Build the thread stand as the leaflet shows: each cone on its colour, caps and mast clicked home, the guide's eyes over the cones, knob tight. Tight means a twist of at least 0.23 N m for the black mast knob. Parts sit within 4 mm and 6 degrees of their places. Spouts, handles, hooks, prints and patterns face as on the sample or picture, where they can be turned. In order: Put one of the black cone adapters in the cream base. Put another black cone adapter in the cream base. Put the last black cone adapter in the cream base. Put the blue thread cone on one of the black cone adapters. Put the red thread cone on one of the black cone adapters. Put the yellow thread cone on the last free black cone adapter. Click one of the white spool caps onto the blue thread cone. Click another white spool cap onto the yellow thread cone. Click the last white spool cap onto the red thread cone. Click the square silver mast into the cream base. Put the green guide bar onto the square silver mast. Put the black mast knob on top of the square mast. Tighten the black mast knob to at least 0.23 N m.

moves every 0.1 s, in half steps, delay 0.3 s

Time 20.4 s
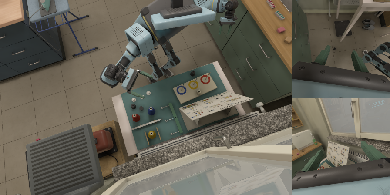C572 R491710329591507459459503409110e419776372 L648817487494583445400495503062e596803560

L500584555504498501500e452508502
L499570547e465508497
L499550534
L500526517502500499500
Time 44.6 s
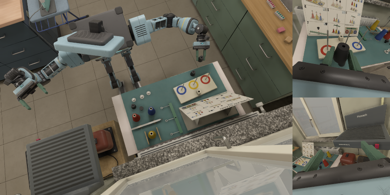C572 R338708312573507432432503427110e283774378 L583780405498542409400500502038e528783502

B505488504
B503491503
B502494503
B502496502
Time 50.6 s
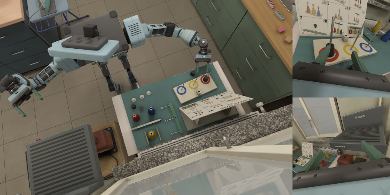C572 R334708305574507433433503426110e278774369 L588799391494530405400499506062e529786484

L413504452510484505500
L420504454510486505500
L429504459510488503500e525448504
L434504464510488503500e514490491
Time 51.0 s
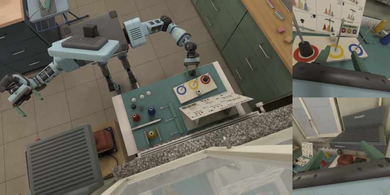C572 R334708305574507433433503426110e278774369 L566799381506539408400497492062e523780498

L437504465508488504500e499536479
L433504460510484503500e496562463
L425504456512482504500e503562448
L423504455512480504500e511554435
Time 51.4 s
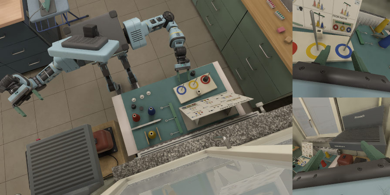C572 R334708305574507433433503426110e278774369 L553800374512545411401496484062e526775497

L420506454512480504500
L423504455511482502500
L426504458511484502500
L432504463511486502500e512534396
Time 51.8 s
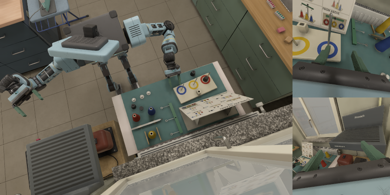C572 R334708305574507433433503426110e278774369 L534801363524554419405495468062e527790482

L445504471510488503500e506526415
L460504478505492502500e496522436
L466502480505496502500e504506446
L464500481505496502500e542458445
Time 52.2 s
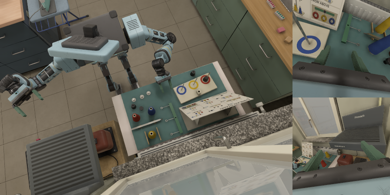C572 R334708305574507433433503426110e278774369 L521802355531559426409496459062e529797466

L469502483505494502500e559426443
L471506485505494502500e545434440
L460506478507492502500e525458421
L450504473507492502500e503480406
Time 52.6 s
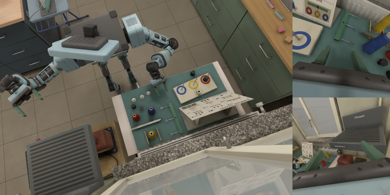C572 R334708305574507433433503426110e278774369 L512802351535562430412497453062e536792449

L443504469507492502500e486496401
L430506465510490503500e467506387
L413502458510488503500e449502367
L401500459508488504500e440488364
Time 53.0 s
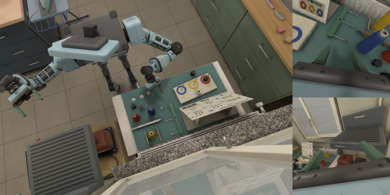C572 R334708305574507433433503426110e278774369 L504803346538565434414498448062e538786435

L396500464507490502500e437474374
L395498473e437462387
L392496483e441434392
L394496493e440410396
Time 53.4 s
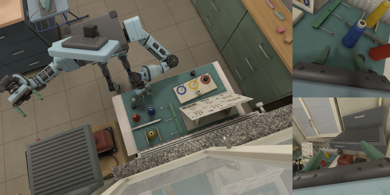C572 R334708305574507433433503426110e278774369 L482803336542570443420500440062e525784402

L400496499e432410409
L423508497e438438437
L451520494e456468465
L477518495e478486485
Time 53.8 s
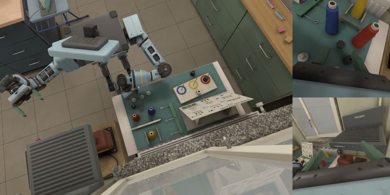C572 R334708305574507433433503426110e278774369 L462803334543570443420500440062e515772384

hold
hold
L500502500
hold
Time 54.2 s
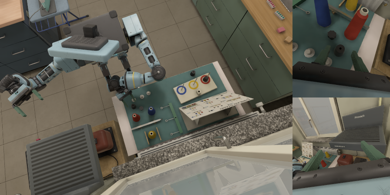C572 R334708305574507433433503426110e278774369 L453805333543570443420500440062e505763375

hold
L506516494500500500494e504490499
L511532488e506482498
L514538485e506480498
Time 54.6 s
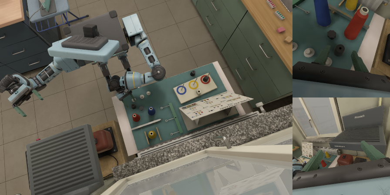C572 R334708305574507433433503426110e278774369 L453805333543570443420500440062e505763375

L514538485e504480499
L512536487e501480497
L509528490e496482495
L506516494503500501500e499486496
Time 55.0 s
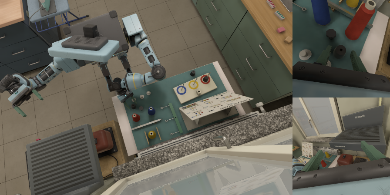C572 R334708305574507433433503426110e278774369 L455813330543570443420500440056e506759374

L501504497
L500500500500500500500
L500500500500500500460
L500500500500500500460
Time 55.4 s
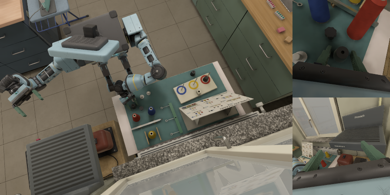C572 R334708305574507433433503426110e278774369 L457817328543571444420500440056e506757374

L500500500500500500460
L501500502500500500490
L500500500500500500490
L500500500500500500490
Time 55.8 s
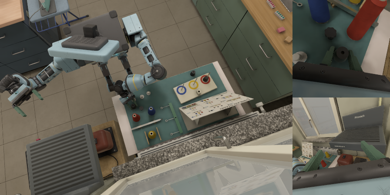C572 R334708305574507433433503426110e278774369 L457817328542571443420500440038e506756374

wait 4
L505474502e503462497
L515446505500498500500e508440499
L538432512500496500500e533440516
L564436520500494500500e561452536
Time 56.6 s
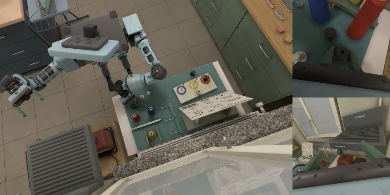C572 R334708305574507433433503426110e278774369 L457817329542571444420500440038e506756374

L585444525500494500500e575460552
L593452529500492500500e574464561
L595458530502492499500
L595462530502492499500
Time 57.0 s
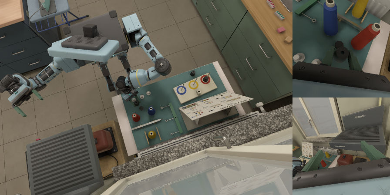C572 R334708305574507433433503426110e278774369 L467803332544571444422500438038e513744377

L595464530500490500500
L596462532499490498500e561476584
L597462529499490498500e556478593
L597462529500490500500e549488597
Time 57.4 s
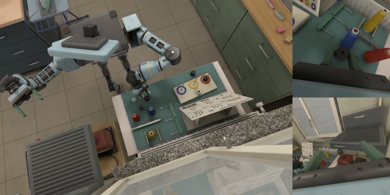C572 R334708305574507434433503426110e278774369 L488794339547571448426500433038e530738392

L595462530500490500500e543492599
L596462532500490500500e535496600
L595462530500492500500e529504600
L597462529499492498500e520512593
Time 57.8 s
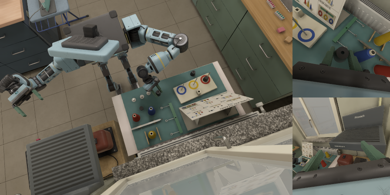C572 R334708305574507433433503426110e278774369 L512784346551571451431500427038e545734418

L597462529499492498500
L597466529500492500500
L595470528500492500500
L588480528
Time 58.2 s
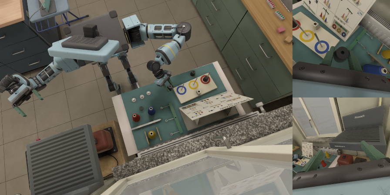C572 R334708305574507434433503426110e278774369 L530777352554571454435500424038e549735434

L565504522499496498500
L538522512
L514520504
hold
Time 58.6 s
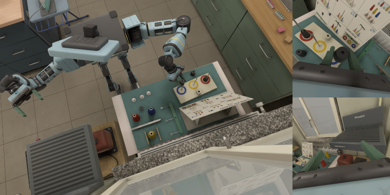C572 R334708305574507434433503426110e278774369 L550772358556571457439500421038e550738451

hold
L500500500
hold
L503506501501500502500
L503512501
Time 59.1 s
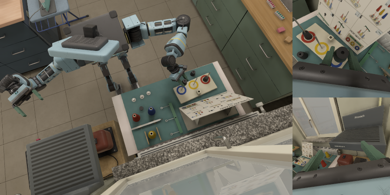C572 R334708305574507433433503426110e278774369 L553775359557570457440500420038e550740455

L503522501
L500530500
L500534500
L500536500
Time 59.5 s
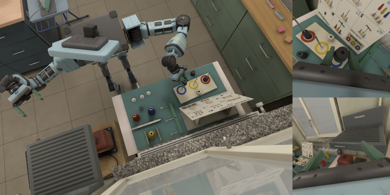C572 R334708305574507433433503426110e278774369 L553777360556571457440500420038e550741455

L500536500
L498538501
L498544501e502502495
L500554500e501500491
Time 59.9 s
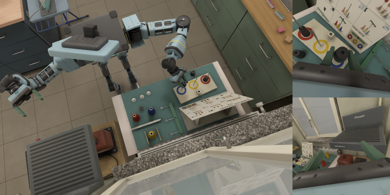C572 R334708305574507433433503426110e278774369 L553786360556571457440500420038e550743455

L500566500501500502500e500506487
L500576500
L500572500
L498560501
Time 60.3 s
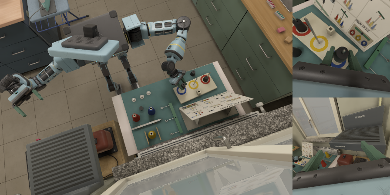C572 R334708305574507433433503426110e278774369 L553795360556571457440500420038e550743454

L498542501
L500528500
L500514500
hold
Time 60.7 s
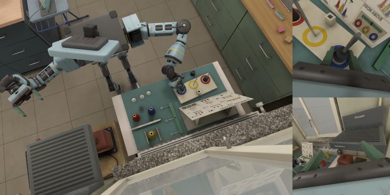C572 R334708305574507433433503426110e278774369 L553810360556571458440500420038e550746451

hold
L500502500500500500514
hold
L500500500
